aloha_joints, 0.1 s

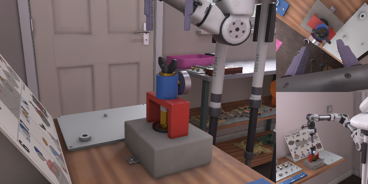R joints 27 116 -77 97 -62 99 27, 657 221 263, 0 0 -100, 76 -65 0, 59. Torso joints 559. Camera 934 616 256, -46 -85 -25, -88 47 0
[0.468, 2.026, -1.340, 1.699, -1.080, 1.721, 0.465, 0.54, 0.559]

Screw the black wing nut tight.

done
